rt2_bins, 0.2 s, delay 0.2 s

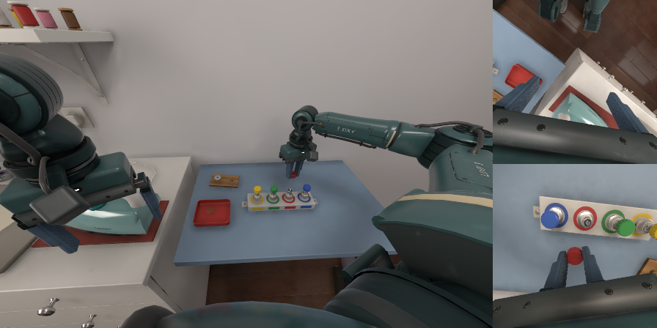R 423 -404 105, -1 0 -100, 11 99 0, 24. L 343 75 247, 0 0 -100, 0 100 0, 110. Base. Camera 105 -41 494, 70 -38 -61, -48 -88 0

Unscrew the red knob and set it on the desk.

0 140 116 107 128 128 128 219 128 128 128 128 128 128 0 128 128 128
